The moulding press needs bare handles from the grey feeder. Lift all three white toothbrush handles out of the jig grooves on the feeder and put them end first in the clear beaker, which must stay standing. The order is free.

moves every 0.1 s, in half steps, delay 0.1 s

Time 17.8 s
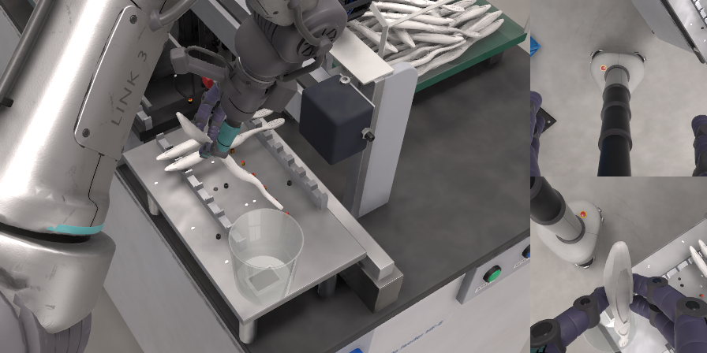C549 R494631376452588499494498600008t500491595i508509596m492511597e493552345 L436592389500600500598500480084t500550596i508451597m492451597e384552369

hold
R501498498
hold
R500504500500498500500
R502526501502496505500
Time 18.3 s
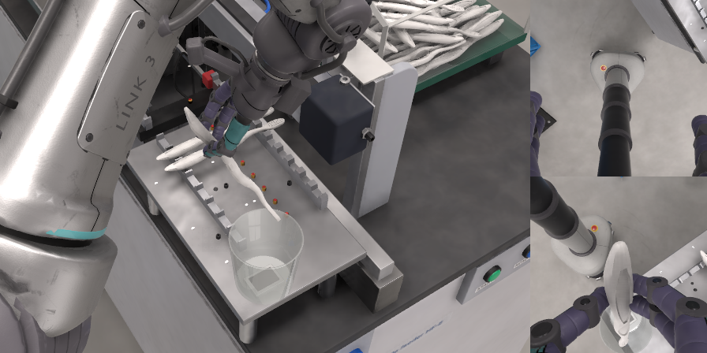C549 R495629375450586497495500600008t500491595i508509596m492511597e494552345 L436592389500600500598500480084t500550596i508451597m492451597e384552369

R504550499503494510500
R509576499504496508500
R511592500502498505500
R511586500
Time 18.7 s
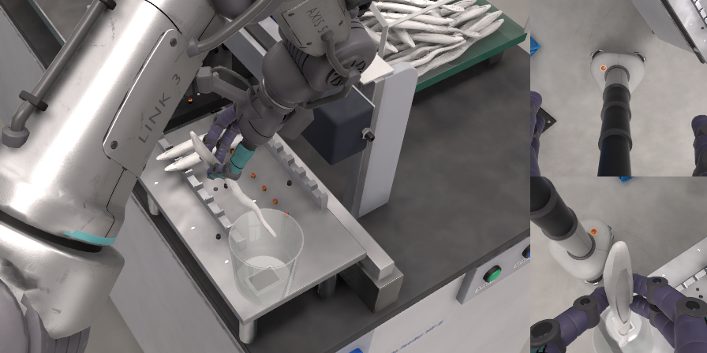C549 R496639375446584497492498600008t500491595i508509596m492511597e499560348 L436592389500600500598500480084t500550596i508451597m492451597e384552369

R509570499
R504546499
R500524500t500509496i500492497m500491496
R500508500t500503499i500497499m500497499
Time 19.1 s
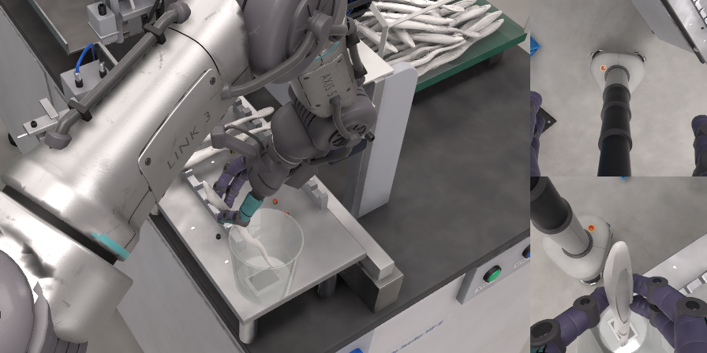C549 R497655375445583497491498600008t500491595i508509596m492511597e504572351 L436592389500600500598500480084t500550596i508451597m492451597e384552369

Rt500499500i500501500m500501500
hold
Ri500501500m500501500
Rt500499500i500501500m500501500
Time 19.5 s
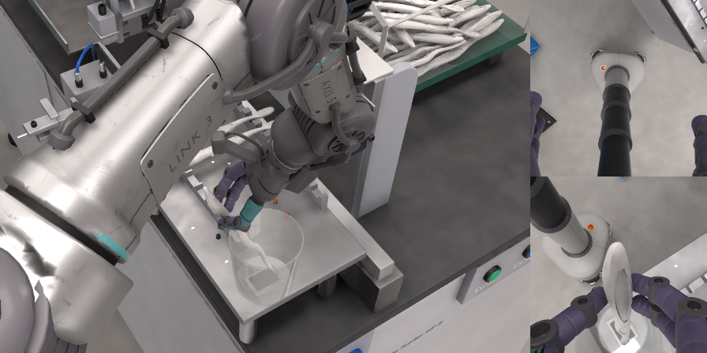C549 R498656375445584497492498600011t500489596i508511597m492512597e504573351 L436592389500600500598500480084t500550596i508451597m492451597e384552369

Rt500497500i500503500m500503500
Rt500492500i500507500m500506500
Ri500507500
hold
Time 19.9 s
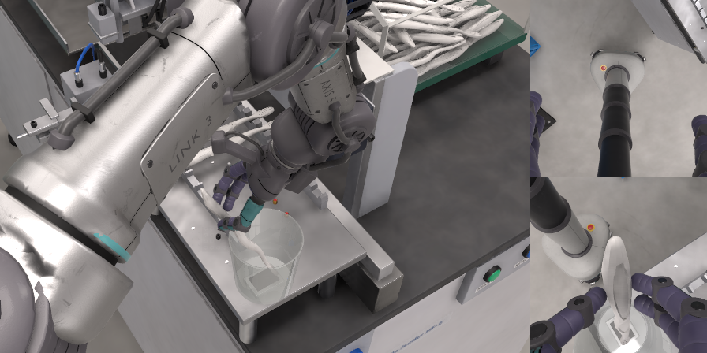C549 R498656375445584497492498600019t500484596i508515597m492516597e504573351 L436592389500600500598500480084t500550596i508451597m492451597e384552369

hold
hold
hold
hold
R504484499e493490502
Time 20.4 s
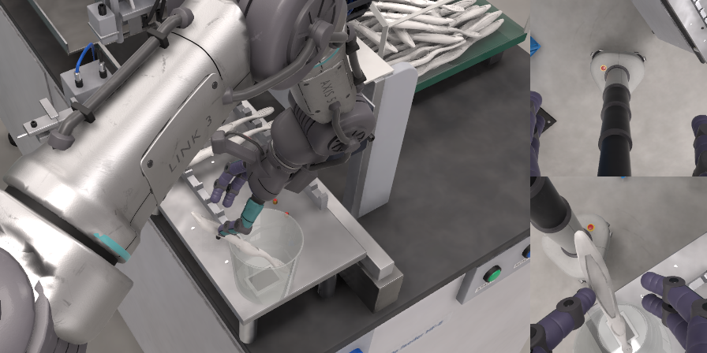C549 R498656375445584497492498600026t500481596i508518597m492519597e504573351 L436592389500600500598500480084t500550596i508451597m492451597e384552369

R510468501
R505456517505496493500
R492450535512494483500
R476454555520492473500
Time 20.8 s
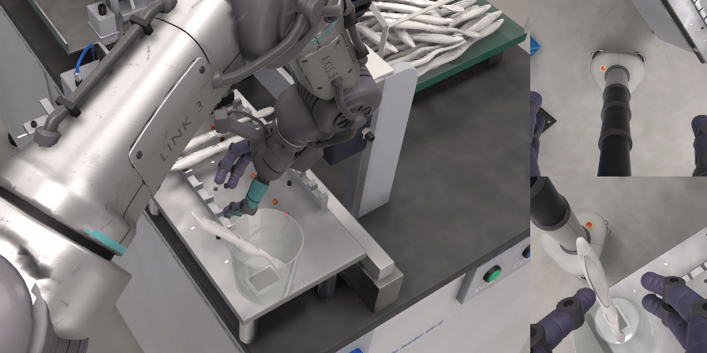C549 R498647379450587500489494599026t500481596i508518597m492519597e500566351 L436592389500600500598500480084t500550596i508451597m492451597e384552369

R463468570525492466500t500501500i500498500m500498500
R461496573531490460500t500502500
R468526572535488455500t500505499i500496499m500496499
R480556567536488451500t500501500i500499500m500498500
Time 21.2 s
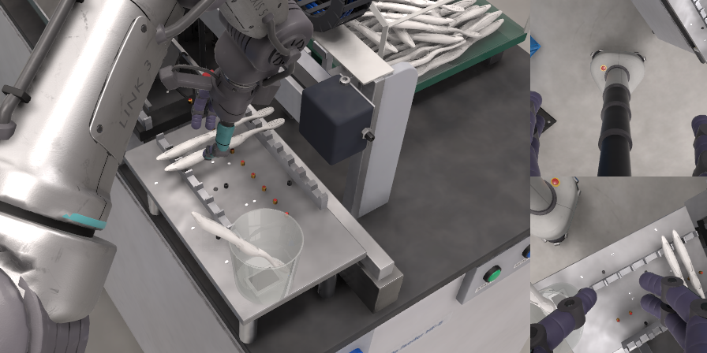C549 R491646394476596517477477595023t500482596i508517597m492517597e488562355 L436592389500600500598500480084t500550596i508451597m492451597e384552369

R487580566537486449500
R491592562537486449500t500505499i500496499m500495499
R492590559536488451500t500501500i500499500m500499500
R493574549531490460500t500502500i500498500m500497500
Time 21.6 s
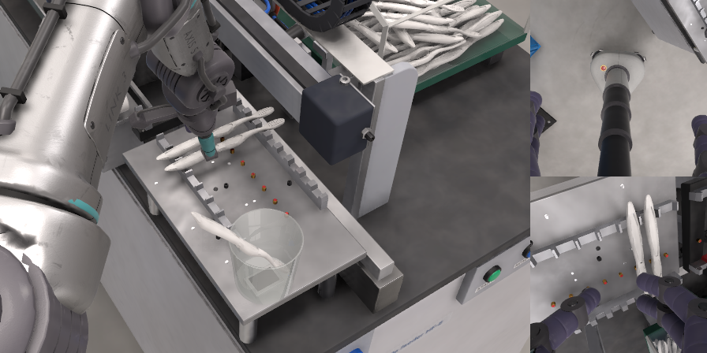C549 R489665408508591542458465584017t500486595i508514596m492514596e481578362 L436592389500600500598500480084t500550596i508451597m492451597e384552369

R496556535525492471500t500499501i500500501m500501501
R498530518514496484500m500501500
R498510506505498493500
hold
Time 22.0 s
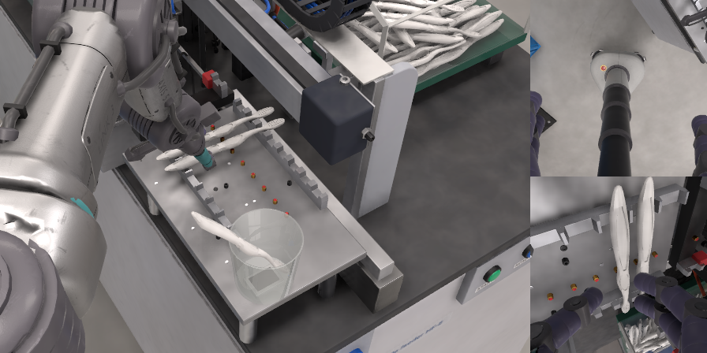C549 R489672413518583552450462578018t500485596i508514597m492514597e478588363 L436592389500600500598500480084t500550596i508451597m492451597e384552369

hold
R500518506500502500500
R498538516
R495548520500504500500
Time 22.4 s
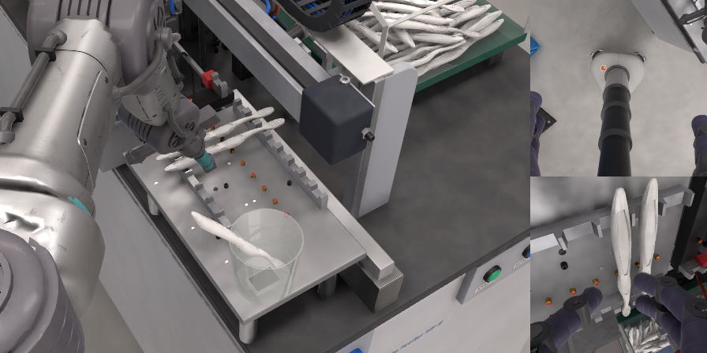C549 R489675414519583552450463578018t500485596i508514597m492515597e476590364 L436592389500600500598500480084t500550596i508451597m492451597e384552369

R491546518
R489532513
R493518508
R497508503
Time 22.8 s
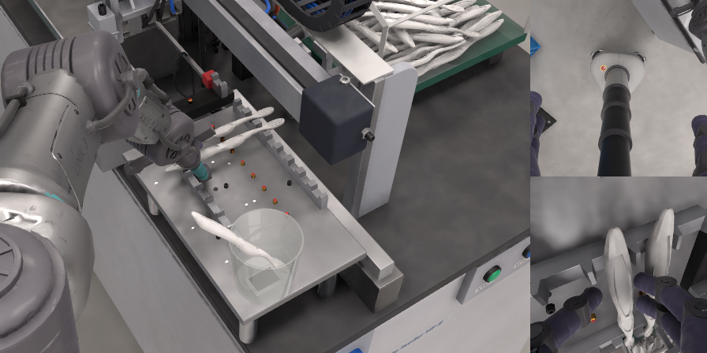C549 R487683418520583552451463579018t500485596i508514597m492515597e469605362 L436592389500600500598500480084t500550596i508451597m492451597e384552369

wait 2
Rt500502500i500498500m500499500
Rt500505500i500495500m500495500
Rt500505500i500495500
Rt500505500i500494500m500495500
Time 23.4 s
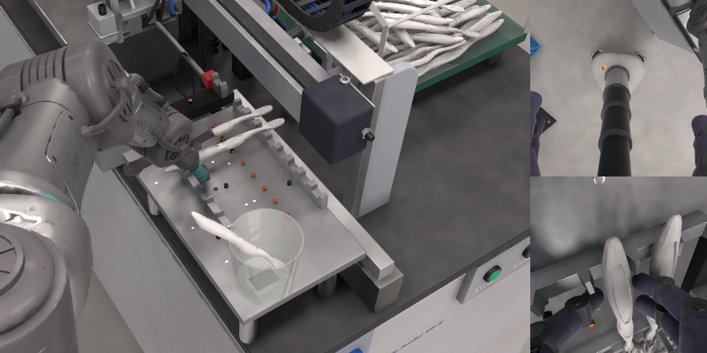C549 R487684418520583552451463579013t500487596i508511597m492513597e469606361 L436592389500600500598500480084t500550596i508451597m492451597e384552369

Rt500501500i500494500m500499500
Rt500504498i500497499m500497499
Rt500510496i500494497m500493498
Rt500515493i500491495m500489496
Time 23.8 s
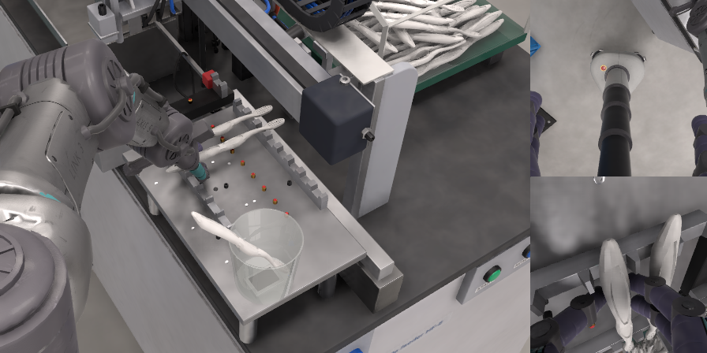C549 R487684418520583552451463579010t500488596i508509598m492511597e469606361 L436592389500600500598500480084t500550596i508451597m492451597e384552369

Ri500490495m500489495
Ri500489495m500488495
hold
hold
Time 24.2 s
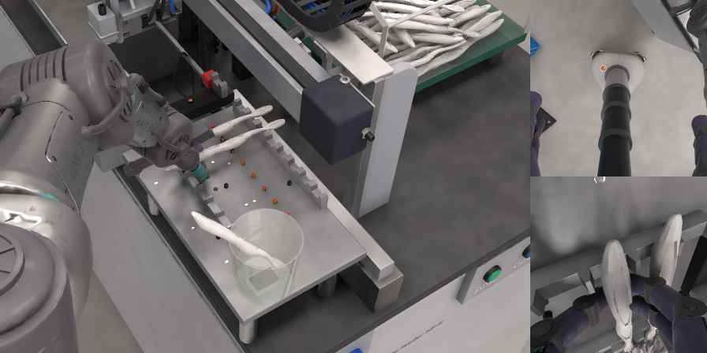C549 R487684418520583552451463579008t500490596i508508597m492511597e469606361 L436592389500600500598500480084t500550596i508451597m492451597e384552369

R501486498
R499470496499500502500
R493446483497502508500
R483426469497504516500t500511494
